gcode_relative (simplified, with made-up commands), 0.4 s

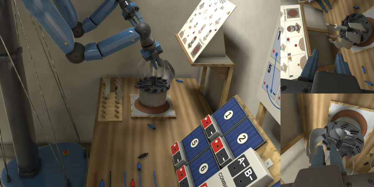R 647 -97 313, 39 27 -88, -85 -27 -46, 15. L 567 158 449, 51 -63 -59, -48 36 -80, 38. Base. Camera 451 -1423 893, 8 87 -49, 100 -6 4

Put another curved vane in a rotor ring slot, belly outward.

T1 G91 G1 X-86.3 Y-0.2 Z-22.8 A-0.1 B0.3 C9.2 S15.1
